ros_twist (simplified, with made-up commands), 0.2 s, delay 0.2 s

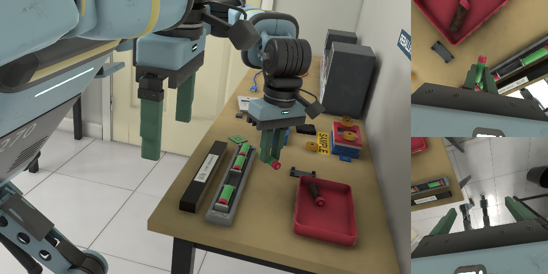R 412 -131 235, 0 0 -100, 0 -100 0, 110. L 531 190 68, 1 0 -100, -76 -65 -1, 16. Base. Camera 556 -571 446, -19 88 -42, 96 26 9

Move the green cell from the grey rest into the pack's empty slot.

right_twist: {linear: {x: 0.000, y: 0.000, z: 0.000}, angular: {x: 0.00, y: 0.00, z: 0.00}}
right_gripper: {position: 0.110}
left_twist: {linear: {x: -0.066, y: -0.054, z: 0.001}, angular: {x: 0.00, y: -0.01, z: -0.74}}
left_gripper: {position: 0.000}
cmd_vel: {linear: {x: 0.000, y: 0.000}, angular: {z: 0.00}}
